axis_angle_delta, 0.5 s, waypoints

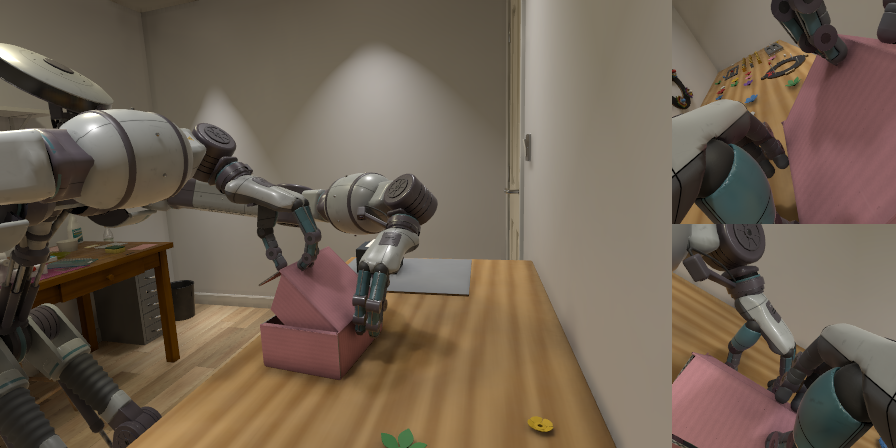R 717 -58 174, 17 -2 -99, 98 -11 17, 33, tips 21 31 153, 30 84 154, 6 84 154. L 852 -39 63, -13 -17 -98, 1 98 -18, 63, tips 21 -16 153, 29 -100 155, 6 -100 155. Base. Camera 1033 -727 351, -32 93 -16, 95 32 -6

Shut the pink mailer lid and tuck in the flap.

right position: 0.7 0.0 -1.4; rotation: -0.15 -0.99 -0.04 8.3; gripper: 4.0; thumb: 0.1 -0.3 0.1; index: 0.0 0.4 0.0; middle: 0.0 0.4 0.0
left position: 0.0 0.0 0.0; gripper: 6.3; thumb: 0.0 0.0 0.0; index: 0.0 0.0 0.0; middle: 0.0 0.0 0.0
base: 0.0 0.0 0.0
